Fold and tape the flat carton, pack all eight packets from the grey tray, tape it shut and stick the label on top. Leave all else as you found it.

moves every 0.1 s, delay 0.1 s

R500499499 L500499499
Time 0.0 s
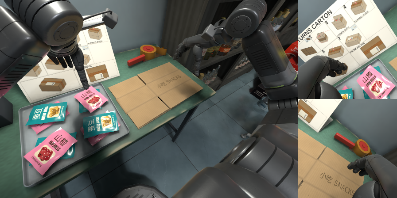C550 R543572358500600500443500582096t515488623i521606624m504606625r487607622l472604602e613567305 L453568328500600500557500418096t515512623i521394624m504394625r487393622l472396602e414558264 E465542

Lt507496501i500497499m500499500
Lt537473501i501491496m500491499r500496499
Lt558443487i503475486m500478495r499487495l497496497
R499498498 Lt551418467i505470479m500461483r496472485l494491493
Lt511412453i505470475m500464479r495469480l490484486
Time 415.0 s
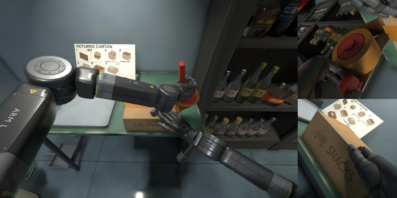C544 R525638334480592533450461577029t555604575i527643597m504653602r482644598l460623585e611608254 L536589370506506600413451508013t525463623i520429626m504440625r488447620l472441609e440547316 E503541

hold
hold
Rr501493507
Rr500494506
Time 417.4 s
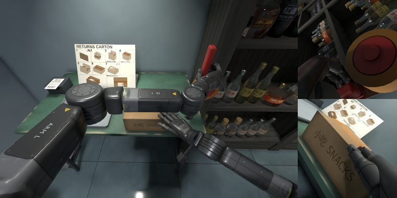C544 R525638335479592533450461577029t555604575i527643597m504654602r482645597l460623585e610608254 L560571369501504600400503501016t509471624i523440624m505439625r487440622l471439610e458562315 E503541

Ri501490511r501494506 L507472499e509482500
L503485500t505459480i498517493r501511495l499504500e505491500
Le502497500
Ri501491510
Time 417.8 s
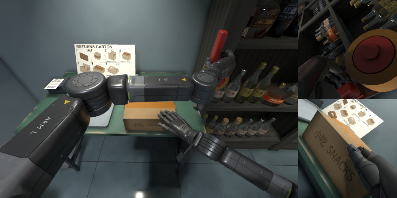C544 R525638334479592533450461577030t555604575i527644597m504654601r482645597l460623585e610608254 L563561369501504600400503501016t510471624i522440624m505440625r487440621l471440609e461556315 E503541

Ri500490511 Lt505458479r501509496l499500500
Ri500490510m502480518
Ri500489511
Ri500490510
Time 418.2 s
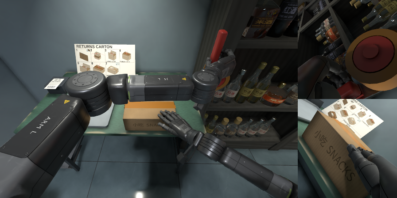C544 R525638334479592533450461577030t555604575i527644597m504654601r483645597l460623585e610608254 L563561369501504600400503501016t511470624i523440624m505439625r487440621l470439610e461556314 E503541

Rr500494507 L497499500t506459480l501501499
hold
Ri500490509 L497498500
Lt506458480i497518492l500503500
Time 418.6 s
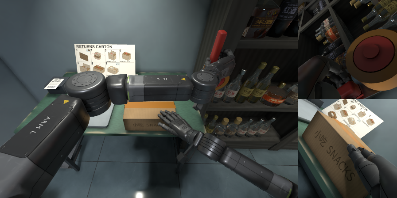C544 R525638334479592533450461577030t555604575i527644597m504654602r482645597l460623585e610608254 L563561369501504600400503501016t512470624i523440625m505439625r487440621l471440609e460557315 E503541

hold
Ri500489510m502479518r500494506
Lt507459479i499520491r502509496l501500500
hold
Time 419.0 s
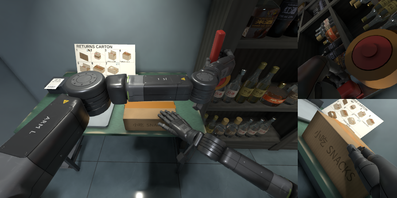C544 R525638334479592533450461577030t555604575i527643597m504654602r482645598l460623585e611608254 L563561369501504600400503501016t513470624i521439625m505439625r487441621l471442609e460556315 E503541

Ri500489510
hold
Ri500488511
Rr501494506
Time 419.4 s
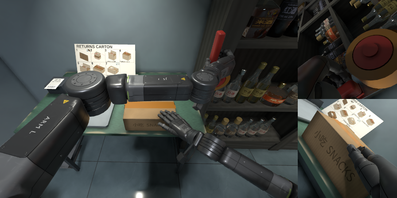C544 R525638334479592533450461577029t555604575i527643597m504653602r482645598l460623585e610608254 L563561369501504600400503501016t514470624i523439625m505439625r488441620l472441609e460556315 E503541

Lt506459479l500501499
L499499500500500499500
hold
Rr500495505
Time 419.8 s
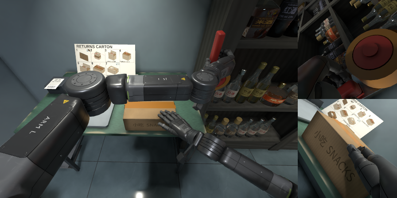C544 R525638335479592533450461577029t555604575i527643597m504653602r482644598l460623585e610608254 L563561369501504600400503501016t514470624i523439625m505439625r488441620l472441609e460556315 E503541

Ri500488512
hold
Rm502479517
Ri500489511r501495506 Lt507459480l501501500
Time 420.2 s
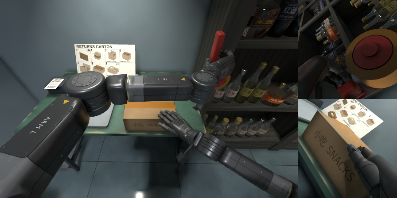C544 R525638334479592533450461577029t555604575i527643597m504653602r482644598l460623585e610608254 L563561369501504600400503501016t514470624i523439625m505439625r488441620l472441608e460557315 E503541

hold
Rm502480517
Ri500489510m502479517
Rr500495505 Lt507459479l498500500
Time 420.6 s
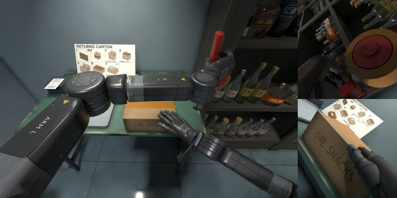C544 R525638334479592533450461577029t555604575i527643597m504653602r482645598l460623585e610608254 L563561369501504600400503501016t515470624i523439625m505439625r488441620l473442609e460557315 E503541

hold
Ri500490510m502479518 Li496521491m500508497l500501500
Rm502480518
Rm502478518
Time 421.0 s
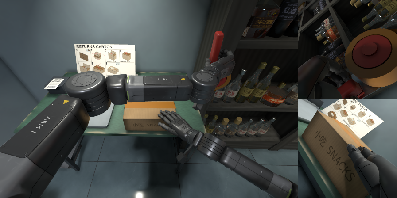C544 R525638334479592533450461577029t555604575i527643597m504653602r482645598l460623585e611608254 L563561369501504600400503501016t516469624i520438625m505439625r488442620l472442609e460557315 E503541

Rm502479518
Lt503461481l500499500
hold
hold
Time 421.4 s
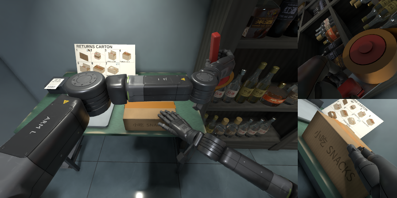C544 R525638334479592533450461577029t555604575i527643597m504653602r482645597l460623585e610608254 L563561369501504600400503501015t517469624i517438625m505440625r488444619l473442609e460557315 E503541

hold
hold
hold
Rm502479518 Lt502461481l500501500
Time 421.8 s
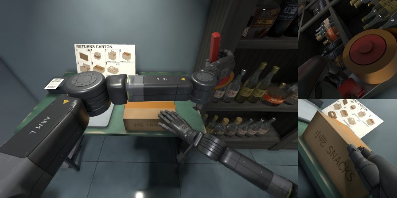C544 R525638334479592533450461577029t555604575i527643597m504653602r482645597l460623585e610608254 L563561369501504600400503501015t517469624i517438625m505440625r488443619l473442609e460557315 E503541

hold
hold
hold
hold
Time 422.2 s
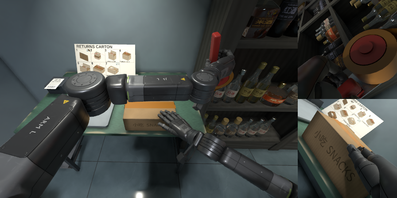C544 R525638334479592533450461577029t555604575i527643597m504653602r482645597l460623585e610608254 L563561369501504600400503501015t517469624i517438625m505440625r488443619l473443609e460557315 E503541

Lt501461480i503523490
hold
hold
Li495519492r500509496l499500500
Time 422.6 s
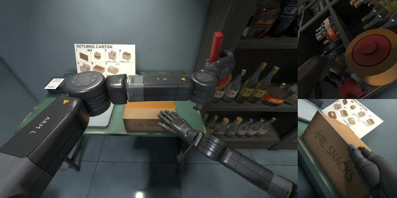C544 R525638334479592533450461577029t555604575i527643597m504653602r482645597l460623585e610608254 L563561369501504600400503501016t517470624i525439625m505439625r488441620l473442609e460557315 E503541

Rr501496505
Rm502479519
Li499521491
hold
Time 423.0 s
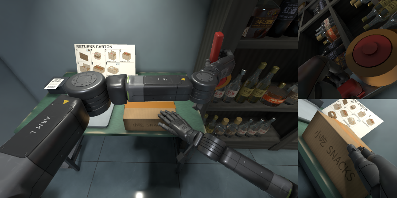C544 R525638334479592533450461577030t555604575i527644597m504654602r482645597l460623585e610608254 L563561369501504600400503501016t516469624i520438625m505439625r487442620l472442609e460557315 E503541

Rr501495505
hold
hold
Rm502478518r500495504
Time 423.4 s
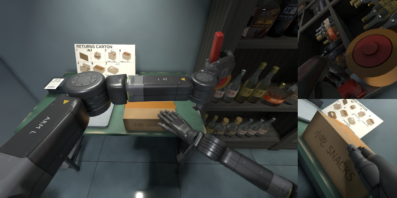C544 R525638334479592533450461577030t555604575i527644597m504654602r483645597l460623585e610608254 L563561369501504600400503501016t516469624i521438625m505439625r487442620l472442609e460557315 E503541

hold
Rm502479518
Rr501494506 Lt500460480m500509496l501500500
Rr501495505
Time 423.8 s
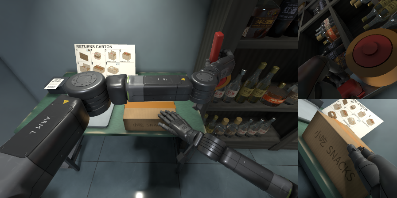C544 R525638334479592533450461577030t555604575i527643597m504654602r482644597l460623585e610608254 L563561369501504600400503501016t516469624i521438625m505439625r487442620l472442609e460557315 E503541

Rm502479518
hold
R502512496 L498497501
R502505495 L496495502
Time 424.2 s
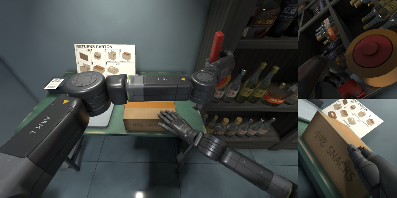C544 R525638334479592533450461577030t555604575i527643597m504654602r483644597l460623585e611608254 L563561369501504600400503501016t516470624i521438625m504439625r487442620l473442609e460557315 E503541

R503494494492499495500i500490509r500496505 L491492507
R506482492r500497505 L486490511
R511473488495497497500i500493506r499499502 L479490519500499501500
R516467483497495498500i500501499m500488508r499503497e526466500 L474490525
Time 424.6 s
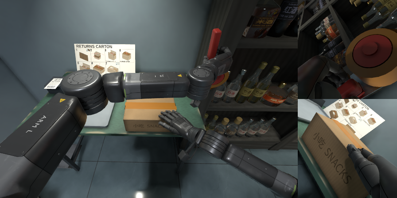C544 R526634332481594529449465579021t555604575i527635605m506645611r483641602l460623585e612605255 L560559371501504600400503501016t516470624i521438625m504439625r487442620l473442609e457555315 E503541

R522464479498493499500i500507494m500501499r500504495 L469491532501499502500
R526464477499492500500i500508492m499513489 L466491535500499502500t501460481r502509496l498501500
R529465477500491500500i500507493m498518485r500502498 L465493536500498503500t500460481l500501500
R530466477500490500500m498515487 L466493535l499500500e482488500
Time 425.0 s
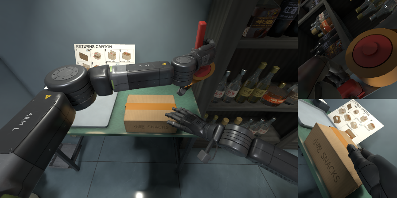C544 R536619323480595525441468574022t555604575i527640600m506642612r483644598l460623585e628585249 L546556386499504600400499499016t516470624i521438625m504439625r487441620l472442609e447551316 E503541

R534466478500490500500 L467495534500499502500e485490500
R536466480500490501500 L468496533500499502500e486493499
R536468483500490501500 L470497529500499502500
R535470485500490501500 L472497527500499501500
